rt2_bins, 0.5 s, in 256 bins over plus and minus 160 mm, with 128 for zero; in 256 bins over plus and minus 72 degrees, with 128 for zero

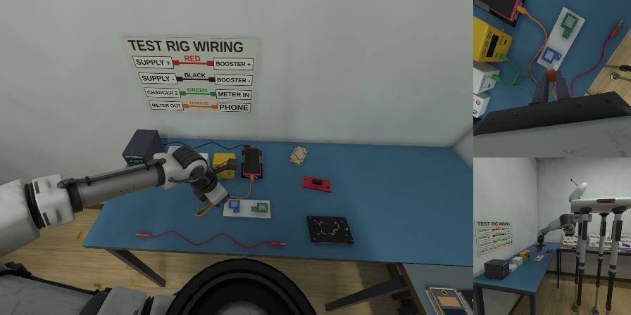R 574 68 119, 20 -25 -95, -76 -66 1, 15. Base. Camera 249 4 663, 67 3 -74, 5 -100 0

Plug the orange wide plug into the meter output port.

0 174 125 120 128 128 165 255 128 128 128
